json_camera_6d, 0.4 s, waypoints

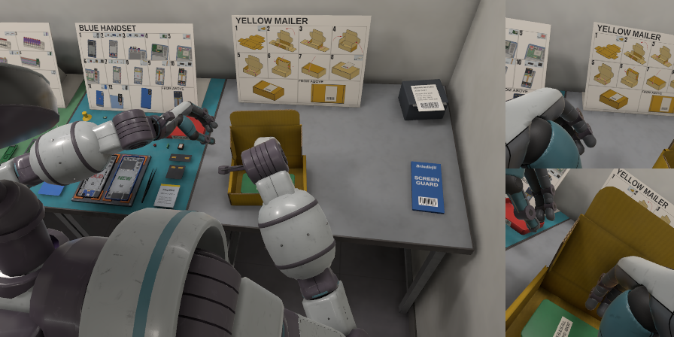R 41 13 1109, 10 56 82, 10 -83 55, 62, tips 22 15 153, 30 98 154, 6 98 154. L -125 -106 1170, 71 41 57, 2 80 -61, 36, tips 22 -30 153, 30 -86 155, 6 -86 155. Base. Camera 986, -10 -60 -79
{"right": {"position": [0.041, 0.013, 1.109], "rotation": [-0.989, -0.026, 0.143, 0.101, -0.830, 0.549], "gripper": 0.062, "thumb": [0.022, 0.015, 0.153], "index": [0.030, 0.098, 0.154], "middle": [0.006, 0.098, 0.154]}, "left": {"position": [-0.125, -0.106, 1.170], "rotation": [0.701, -0.444, -0.558, 0.022, 0.795, -0.606], "gripper": 0.036, "thumb": [0.022, -0.030, 0.153], "index": [0.030, -0.086, 0.155], "middle": [0.006, -0.086, 0.155]}, "base": [0.000, 0.000, 0.000]}

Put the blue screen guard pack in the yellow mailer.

{"right": {"position": [0.064, 0.033, 1.062], "rotation": [-0.957, -0.164, 0.241, 0.273, -0.793, 0.545], "gripper": 0.081, "thumb": [0.022, 0.006, 0.153], "index": [0.030, 0.110, 0.154], "middle": [0.006, 0.110, 0.154]}, "left": {"position": [-0.125, -0.106, 1.170], "rotation": [0.701, -0.444, -0.557, 0.022, 0.795, -0.606], "gripper": 0.036, "thumb": [0.022, -0.030, 0.153], "index": [0.030, -0.087, 0.154], "middle": [0.006, -0.086, 0.154]}, "base": [0.000, 0.000, 0.000]}
